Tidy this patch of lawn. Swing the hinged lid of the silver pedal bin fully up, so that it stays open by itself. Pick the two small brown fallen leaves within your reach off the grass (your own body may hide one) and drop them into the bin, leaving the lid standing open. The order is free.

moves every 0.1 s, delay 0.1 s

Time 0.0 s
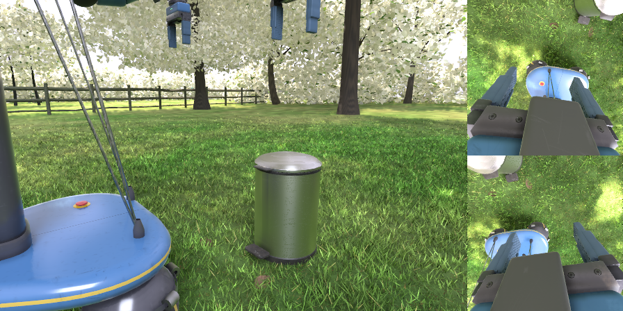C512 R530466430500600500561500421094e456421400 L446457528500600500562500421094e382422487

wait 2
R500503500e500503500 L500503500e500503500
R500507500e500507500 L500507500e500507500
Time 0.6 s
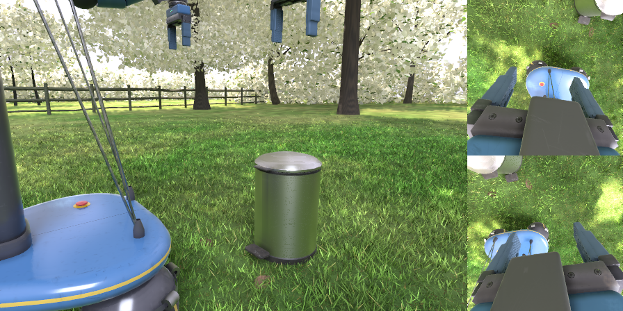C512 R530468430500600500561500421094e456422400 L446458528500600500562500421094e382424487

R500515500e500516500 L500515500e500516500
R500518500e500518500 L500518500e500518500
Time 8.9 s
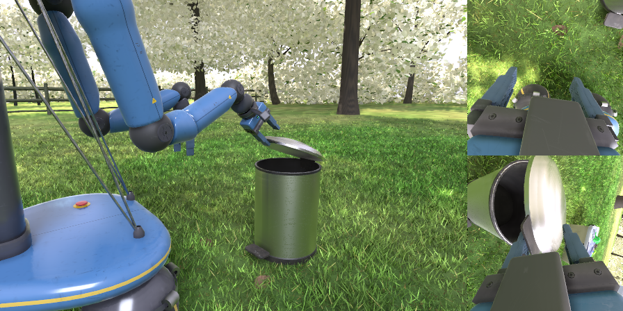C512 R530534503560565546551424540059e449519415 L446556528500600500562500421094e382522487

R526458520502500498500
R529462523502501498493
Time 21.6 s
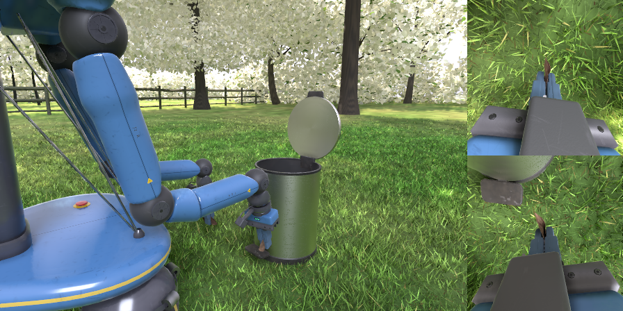C512 R521618463517597516582495443006e448560404 L471627524510599503427509432006e394557489

R503471502504500495500 L507478499501500497500
R503471502504500496500 L507478499501500497500
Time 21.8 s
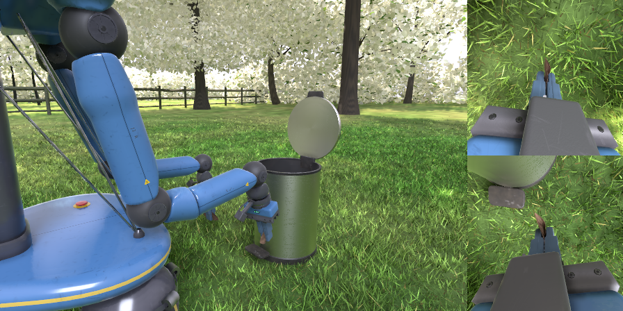C512 R522611463521596519582493443006e447561403 L472623524512599504427512432006e393558489

R503471503504500496500 L507479500500500497500
R503471503504500496500 L507479500500500497500
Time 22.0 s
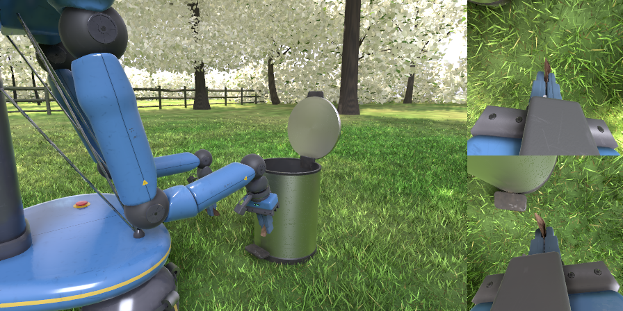C512 R522606464523595521582493443006e446561402 L473619524514599504428513432006e392558488

R503471504503500497500 L507478500501500497500
R503471504503500497500 L507478500501500497500
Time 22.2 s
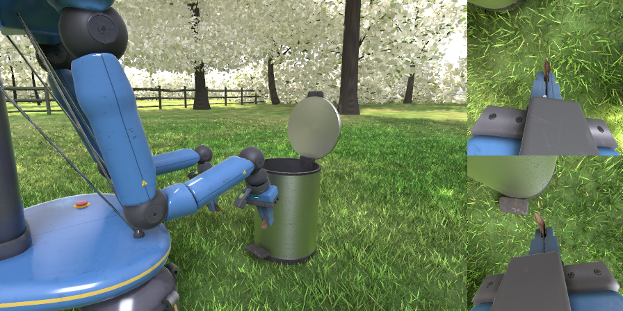C512 R523598464527593525581492442006e446561402 L475613524517598505428516432006e393558488

R503471504503500497500 L507478499501500497500
R503471504503500497500 L508478499501500497500
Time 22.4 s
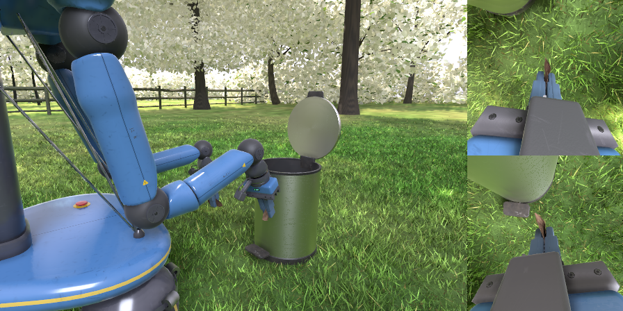C512 R523592465529592527581491442006e446561402 L477608524519598505429518432006e393558488

R503471505502500498500 L508478499501500497500
R503472505502500498500 L508478500500500497500
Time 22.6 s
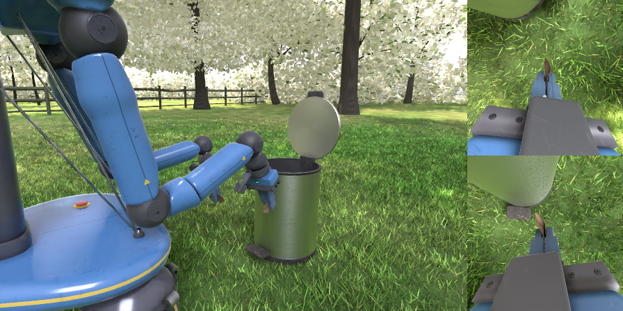C512 R524585466531591529581491442006e447561403 L478603524521597506429520432006e393558488

R504472505502500498500 L507478499500500498500
R504472506502500498500 L507478499501500498500
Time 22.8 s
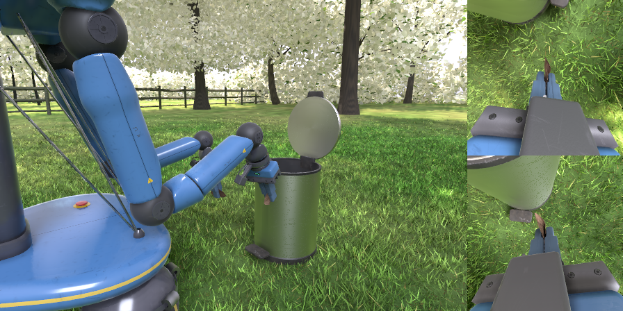C512 R525579467532590530581490442006e449560404 L480598524524597506429522432006e394557488

R504472507502500499500 L508479499501500498500
R504472509 L508478500500500497500
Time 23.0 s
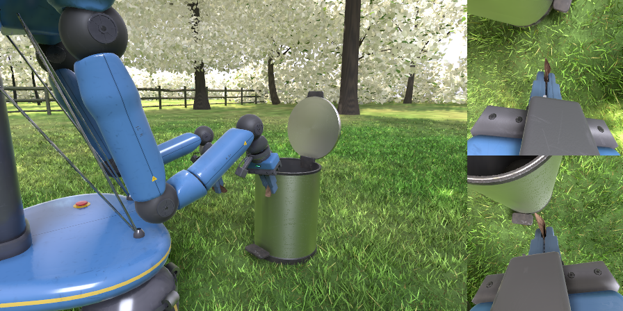C512 R526573469534589531580490441006e451560406 L482594523525597507430523433006e396557489

R505473510501499499500 L508478500500500497500
R506474511 L508479499501500498500
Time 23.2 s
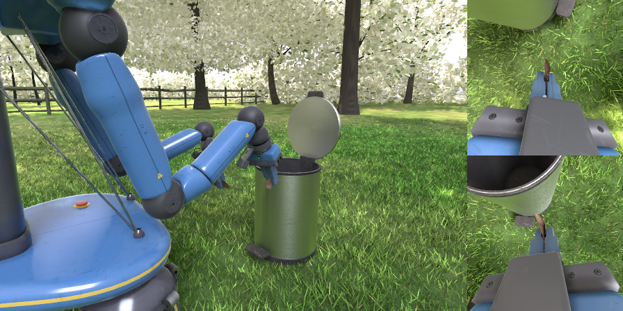C512 R527567471534589532581491442006e454558409 L483589523527596507430525433006e397556489

R506475513 L509479499501500498500
R507477517501500500500 L509478499500500498500
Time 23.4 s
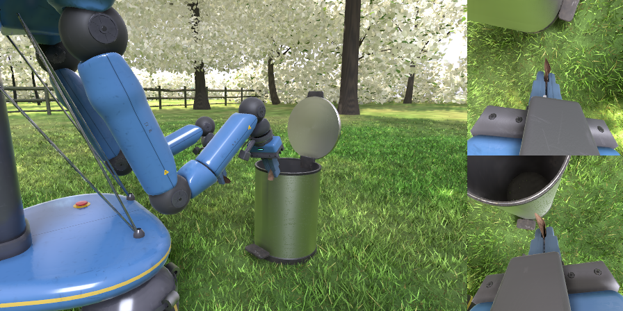C512 R528561473534588533581490442006e457557412 L485584523529595508431526433006e399555490

R508480519 L509479499500500498500
R508484521 L510479499501500498500
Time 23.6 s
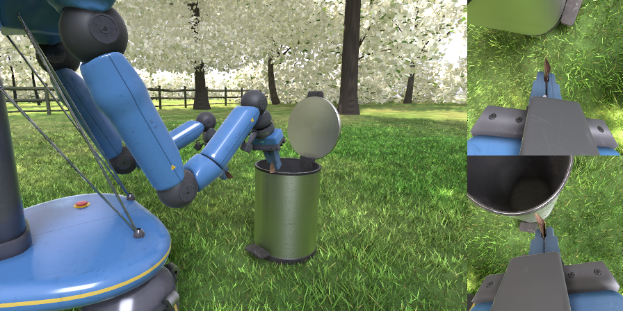C512 R530556477534588533581491442006e461554416 L487579523530595508431527433006e401554490

R509488524 L510479498501500498500
R510493526500500501500 L511479498500500498500
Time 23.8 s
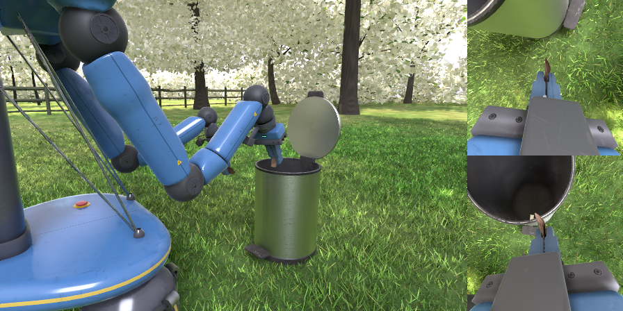C512 R532553482534588533581491442006e464552420 L490575523531595509432529433006e403553491

R510497526 L511480499500500498500
R510501527500499501500 L511481499
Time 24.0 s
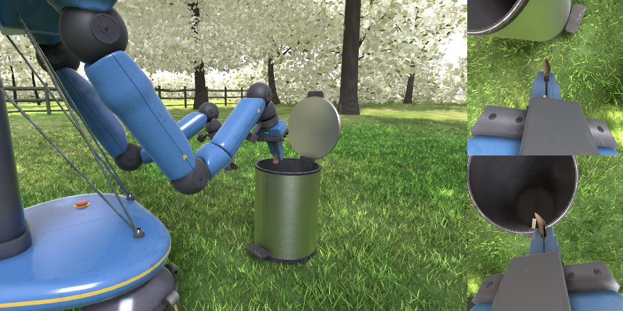C512 R534552488533588533581491442006e467549424 L492570522533594509432530433006e406552491

R510504526 L512481498500500498500
R509506526500500501500 L514481498
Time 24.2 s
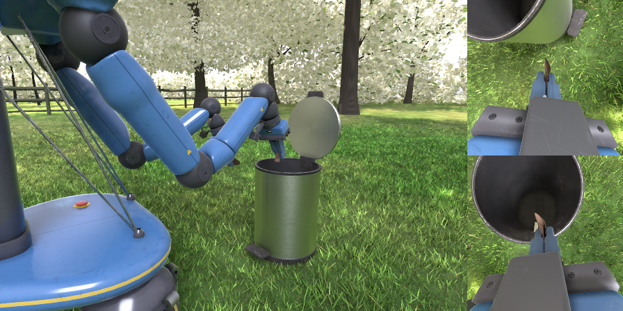C512 R536553494532589533582492443006e469546427 L495566522534594509432531433006e409550492

R508507526499500501500 L514482498500500499500
R509508525499500501500 L515483497501500499500
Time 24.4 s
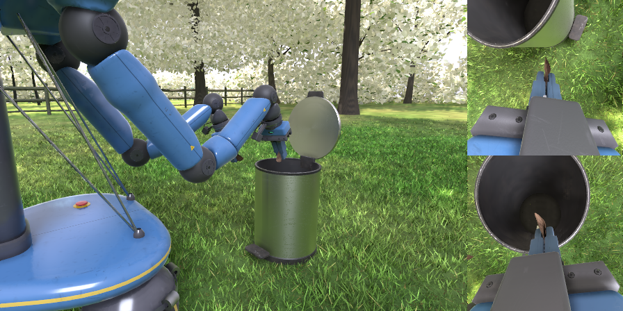C512 R538554500531589533581492443006e471543431 L498562522535593509433532433006e412548493

R509510524500500502500 L516484497501500498500
R508510523500500502500 L516486498
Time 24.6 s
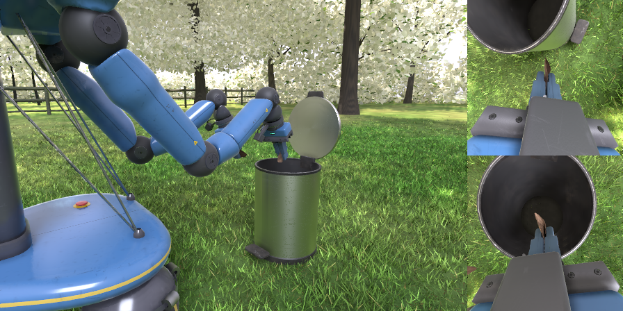C512 R540557505530590532582493443006e473540434 L501558521536593510433533433006e415546493

R506508520 L514488498500500499500
R503504512 L508493499
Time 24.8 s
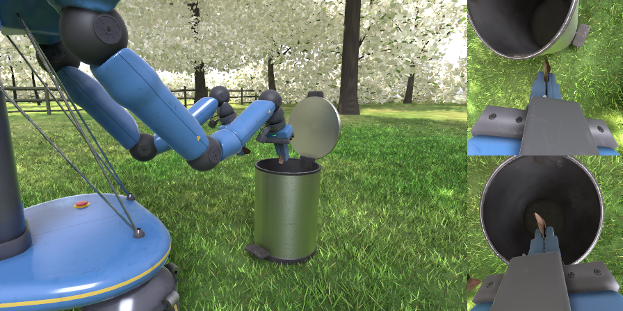C512 R542559510529590532582494443006e475537437 L505555521537593510433533433006e418544493

R501501504500500500500
hold
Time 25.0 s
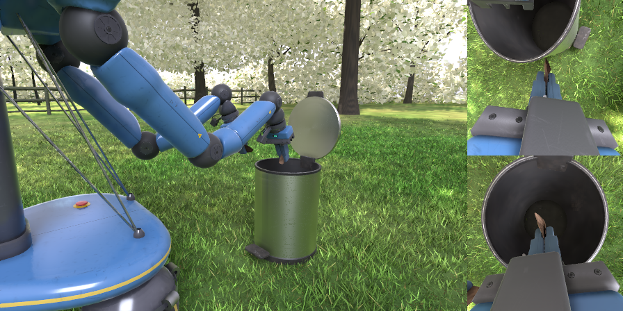C512 R542560512529590532582494443006e475536439 L506554520537592510433533433006e420542494

hold
R500498499500500500540
R500497499500500500540
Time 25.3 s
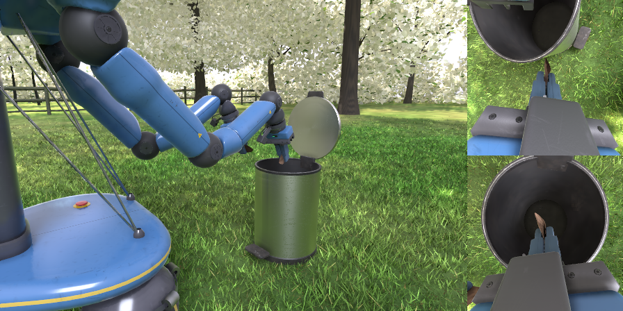C512 R542560512529590531582494443006e475536439 L506554520537592510433534433006e420542494

R500497500500500500540
R500499500500500500540 L502499499
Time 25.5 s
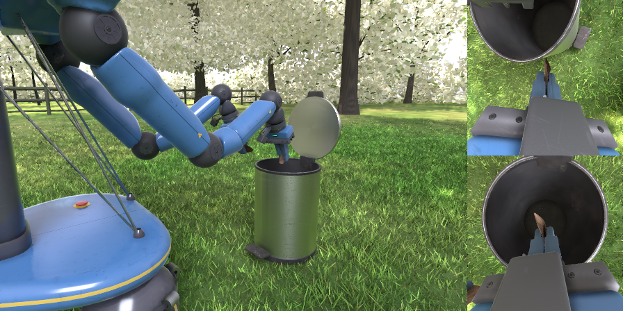C512 R542559512529590531582494443013e475535439 L506554520537592510433534433006e420542494

R500500500500500500537 L510496498500500499500
R501499499 L519492497
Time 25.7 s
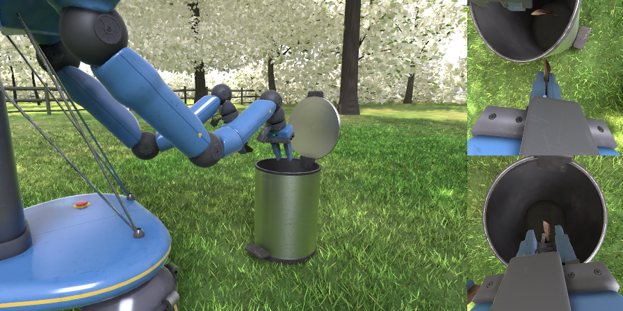C512 R542559512529590531582494443042e475535439 L506554520537592510433534433006e420542494

R505492493 L524492496500501499500
R511484486 L527494495
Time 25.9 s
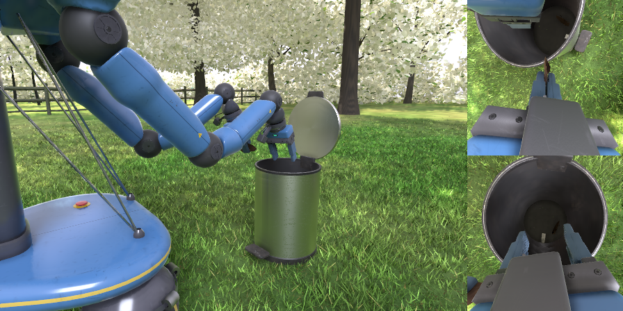C512 R543559512529590531582494443064e475535439 L510553520538592510434534433006e423540494

R519479477 L529497495500500498500
R524478469 L529500495
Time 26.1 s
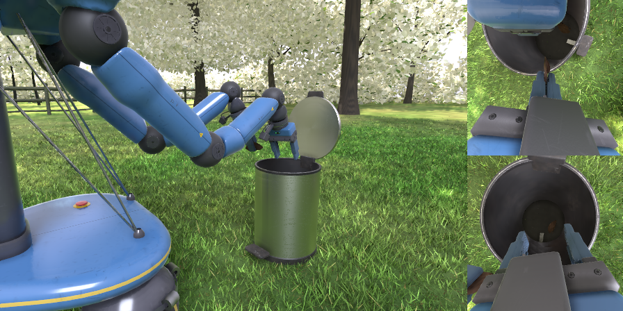C512 R545556509529590532582494443064e477535438 L516552519538592509433534434006e427536494

R527479464 L528503495
R528480464 L528504495500500498500
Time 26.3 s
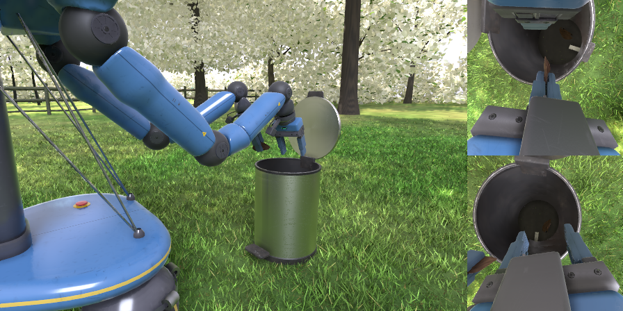C512 R550551502529590532582494443064e481534436 L523552518539592509434535434006e431533493

R528481464 L528506495
R527482465 L527508495
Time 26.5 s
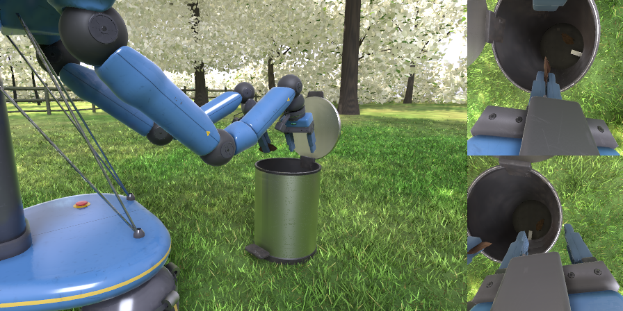C512 R556546494529590532582494443064e485533433 L529553517540591509434535434006e434529493

R523486470 L525509496500500499500
R517489478 L521508496
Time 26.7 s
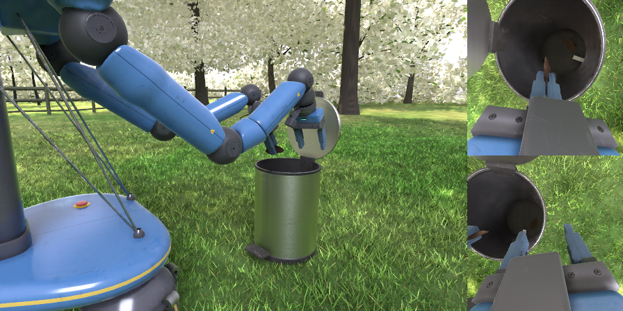C512 R562542486529590532582494443064e489531430 L535555516540591509434536434006e437525493

R509494489 L512505498
L504501499500500499500
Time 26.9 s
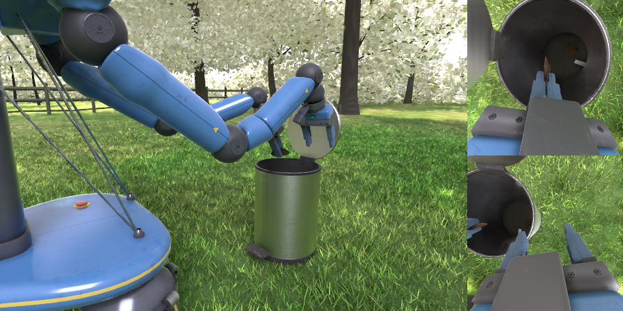C512 R566540481529590532582494443064e492529427 L540557515541591509434536434006e440521492

R500500500
hold
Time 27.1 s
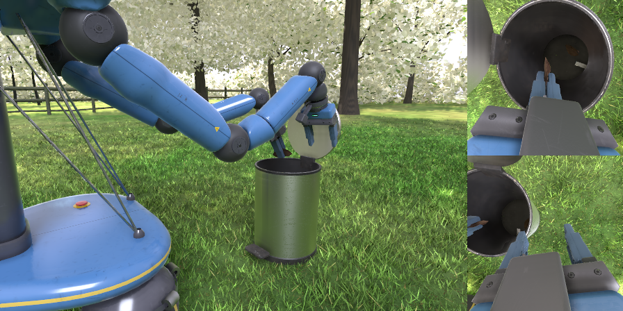C512 R567540481529590532582494443064e492529427 L541557515541591509435536434006e440520492

L499500500500500500540
L500499501500500500540
L500497501500500500540
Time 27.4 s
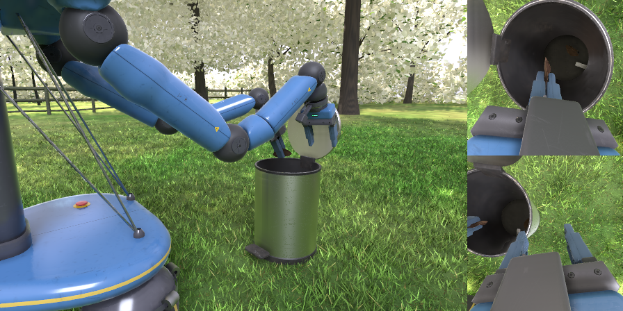C512 R567540481529590532582494443064e492529427 L541557514541591509435537434006e440521492

L500497500500500500540
L500499500500500500540
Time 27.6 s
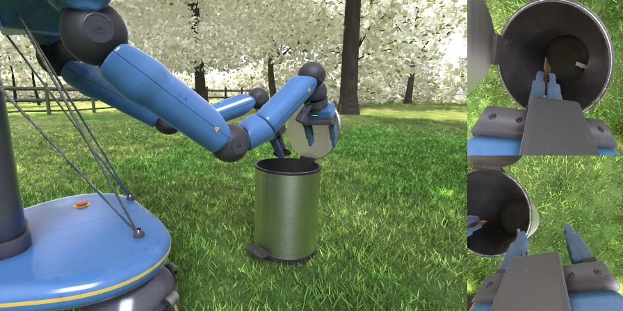C512 R567540481529590531582494443064e492529427 L541557515541591509435537434015e440520492

L500500500500500500535
L498498500
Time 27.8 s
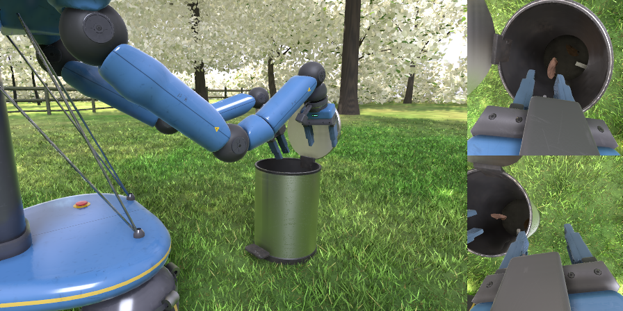C512 R567540481529590531582494443064e492529427 L541556515541591509435536434043e440520492

L489492503
L479485507
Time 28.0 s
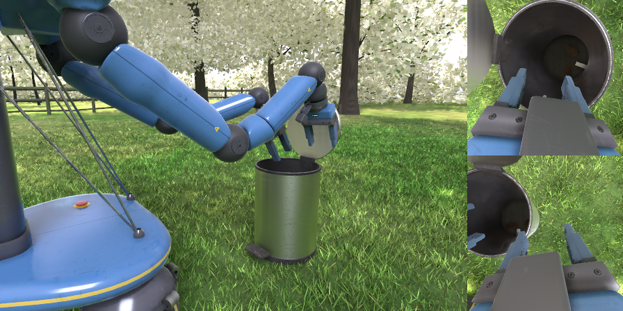C512 R567540481529590531582494443064e492529427 L541556515541591509435536434064e440521492

L466484512
L455486515
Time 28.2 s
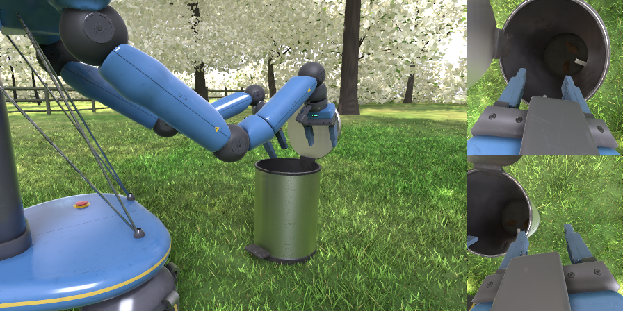C512 R567540481529590532582494443064e492529427 L536553516542591509435537434064e438524493

L449489517
L450490517
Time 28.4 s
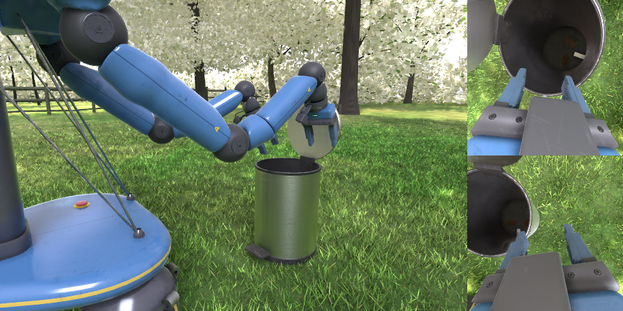C512 R567540481529590532582494443064e492529427 L527550519542590509435537434064e432530494

L457493514
L468495511
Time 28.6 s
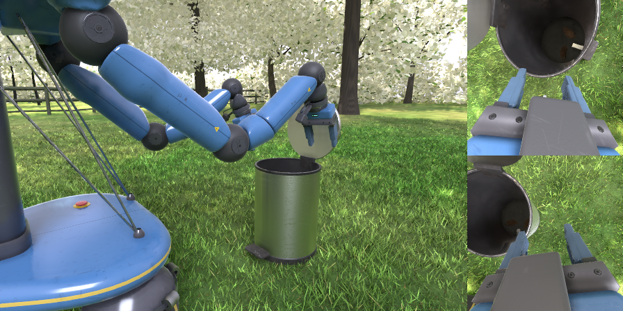C512 R567540481529590532582494443064e492529427 L516548523542590509435537434064e426536496

L482498506
L494499502
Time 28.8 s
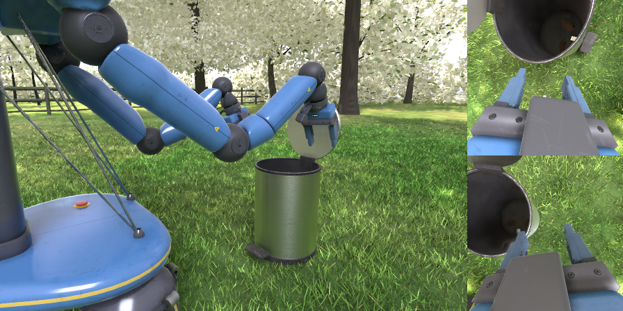C512 R567540481529590532582494443064e492529427 L508546525542590509435537434064e422539497

hold
hold
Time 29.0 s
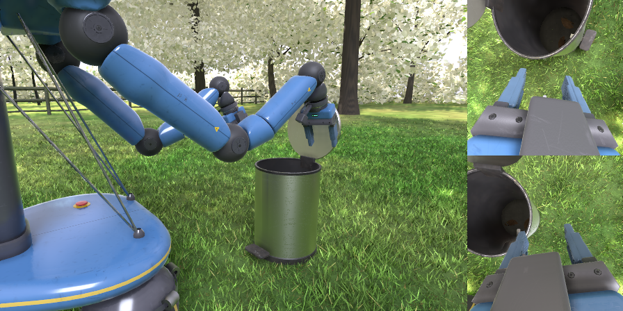C512 R567540481529590532582494443064e492529427 L507546526542590509435537434064e422540497

hold
hold
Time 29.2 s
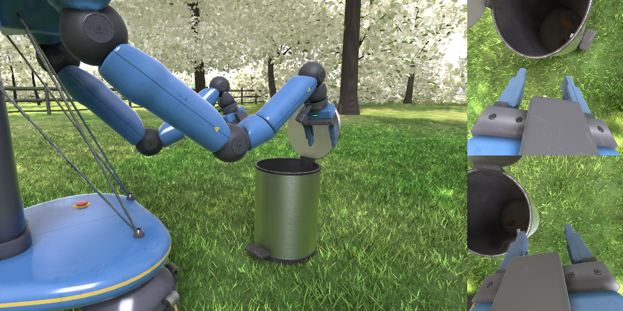C512 R567540481529590531582494443064e492529427 L507546526541591509435537434064e422540497

hold
hold
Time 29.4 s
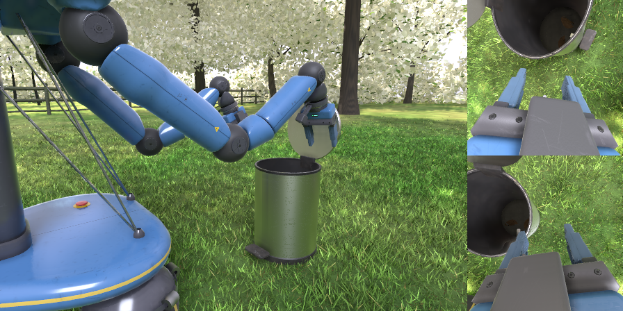C512 R567540481529590531582494443064e492529427 L507546526541591509435536434064e422540497

hold
hold
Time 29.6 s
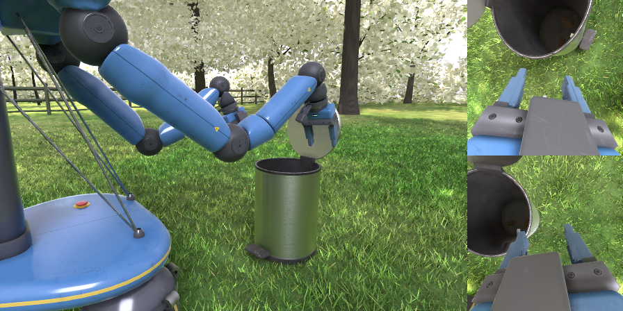C512 R567540481529590531582494443064e492529427 L507546526541591509435536434064e422540497

done
